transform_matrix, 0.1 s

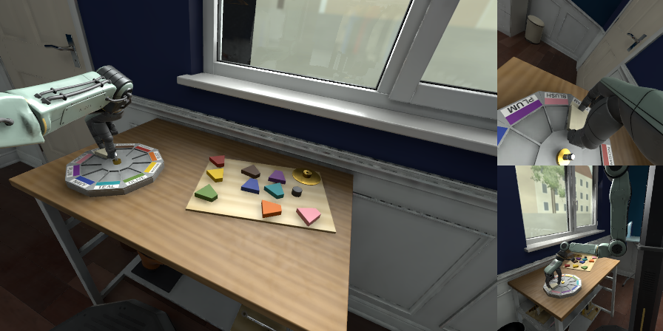R 419 165 45, 0 0 -100, 39 92 0, 31, tips 20 21 149, 20 89 150, 8 54 76, -14 52 67. Camera -65 -436 440, 82 20 -54, 30 -95 10
matrix: -0.920 0.392 0.000 0.419 0.392 0.920 -0.001 0.165 -0.001 -0.001 -1.000 0.045; gripper: 0.031; thumb: 0.020 0.021 0.149; index: 0.020 0.089 0.150; middle: 0.008 0.054 0.076; ring: -0.014 0.052 0.067

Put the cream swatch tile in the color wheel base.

matrix: -0.921 0.390 0.000 0.419 0.390 0.921 -0.001 0.165 0.000 -0.001 -1.000 0.045; middle: 0.008 0.053 0.076
